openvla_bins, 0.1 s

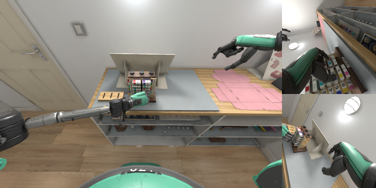R 345 -138 402, -22 43 88, -60 -77 23, 35, tips 15 12 124, 15 81 125, 7 44 74, -10 40 66, -21 39 60. L 2 18 591, 3 -30 95, -100 -2 2, 38, tips 15 -10 124, 15 -83 125, 7 -43 74, -10 -40 66, -21 -39 60. Base. Head 0 45. Camera 544, 0 -68 -74

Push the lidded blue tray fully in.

128 128 128 128 128 128 94 128 128 128 128 128 128 128 128 128 128 128 128 128 128 128 128 126 130 128 128 128 101 128 128 128 128 128 128 128 128 128 128 128 128 128 128 128 128 128 128 128 128
